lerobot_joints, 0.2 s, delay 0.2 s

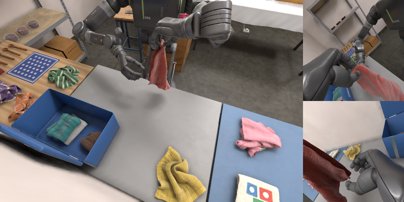R joints 59 41 -64 118 34 -36 111, 485 30 1001, 3 93 -36, 100 -4 0, 34, tips 15 22 125, 21 71 125, 4 72 126, -12 72 122, -27 74 109. L joints 95 25 -46 54 125 -112 -61, 496 134 1181, -14 -31 -94, 39 86 -34, 0, tips 23 -43 122, 20 -61 126, 4 -55 124, -12 -52 121, -28 -55 109. Torso joints 263. Base. Camera 965 214 1514, -53 -14 -84, -25 97 0
{"right_j1.pos": 59.1, "right_j2.pos": 40.6, "right_j3.pos": -64.3, "right_j4.pos": 117.9, "right_j5.pos": 33.9, "right_j6.pos": -35.6, "right_j7.pos": 111.5, "right_grip.pos": 35, "right_thumb_x.pos": 14.6, "right_thumb_y.pos": 22.5, "right_thumb_z.pos": 124.5, "right_index_x.pos": 21.0, "right_index_y.pos": 71.4, "right_index_z.pos": 125.3, "right_middle_x.pos": 3.9, "right_middle_y.pos": 71.6, "right_middle_z.pos": 125.8, "right_ring_x.pos": -12.3, "right_ring_y.pos": 71.6, "right_ring_z.pos": 121.6, "right_little_x.pos": -27.4, "right_little_y.pos": 73.9, "right_little_z.pos": 109.4, "left_j1.pos": 95.4, "left_j2.pos": 24.8, "left_j3.pos": -46.5, "left_j4.pos": 53.6, "left_j5.pos": 125.3, "left_j6.pos": -111.6, "left_j7.pos": -61.2, "left_grip.pos": 0, "left_thumb_x.pos": 22.5, "left_thumb_y.pos": -43.4, "left_thumb_z.pos": 122.1, "left_index_x.pos": 20.0, "left_index_y.pos": -60.9, "left_index_z.pos": 126.1, "left_middle_x.pos": 4.4, "left_middle_y.pos": -55.5, "left_middle_z.pos": 124.1, "left_ring_x.pos": -12.4, "left_ring_y.pos": -52.4, "left_ring_z.pos": 121.3, "left_little_x.pos": -27.6, "left_little_y.pos": -54.5, "left_little_z.pos": 108.9, "t1.pos": 262.9, "forward.pos": 0.0, "left.pos": 0.0, "turn_left.pos": 0.0}

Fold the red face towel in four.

{"right_j1.pos": 55.8, "right_j2.pos": 33.6, "right_j3.pos": -63.9, "right_j4.pos": 115.5, "right_j5.pos": 26.5, "right_j6.pos": -38.0, "right_j7.pos": 114.1, "right_grip.pos": 36, "right_thumb_x.pos": 14.6, "right_thumb_y.pos": 22.2, "right_thumb_z.pos": 124.6, "right_index_x.pos": 21.0, "right_index_y.pos": 70.9, "right_index_z.pos": 125.7, "right_middle_x.pos": 4.0, "right_middle_y.pos": 71.8, "right_middle_z.pos": 125.8, "right_ring_x.pos": -12.4, "right_ring_y.pos": 71.6, "right_ring_z.pos": 121.6, "right_little_x.pos": -27.4, "right_little_y.pos": 73.8, "right_little_z.pos": 109.4, "left_j1.pos": 95.4, "left_j2.pos": 24.8, "left_j3.pos": -46.5, "left_j4.pos": 53.5, "left_j5.pos": 125.3, "left_j6.pos": -111.6, "left_j7.pos": -61.1, "left_grip.pos": 0, "left_thumb_x.pos": 17.4, "left_thumb_y.pos": -54.8, "left_thumb_z.pos": 117.0, "left_index_x.pos": 19.9, "left_index_y.pos": -47.7, "left_index_z.pos": 121.7, "left_middle_x.pos": 4.4, "left_middle_y.pos": -53.0, "left_middle_z.pos": 123.4, "left_ring_x.pos": -12.4, "left_ring_y.pos": -52.3, "left_ring_z.pos": 121.3, "left_little_x.pos": -27.5, "left_little_y.pos": -54.5, "left_little_z.pos": 108.9, "t1.pos": 262.5, "forward.pos": 0.2, "left.pos": 0.0, "turn_left.pos": 0.0}
